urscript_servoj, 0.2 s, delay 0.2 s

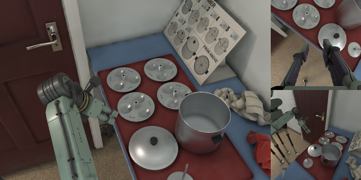R joints 75 101 -55 135 94 -94 -133, 627 -30 206, 52 -3 -86, 24 -96 17, 34. Torso joints 615. Camera 351 -474 914, 44 49 -75, 74 -67 0
servoj([1.3009, 1.7553, -0.9563, 2.3528, 1.6394, -1.6440, -2.3283])
rq_move(182)
set_torso([0.615])

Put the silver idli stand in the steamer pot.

servoj([1.5110, 1.6340, -0.9610, 2.3530, 1.4400, -1.5913, -2.3540])
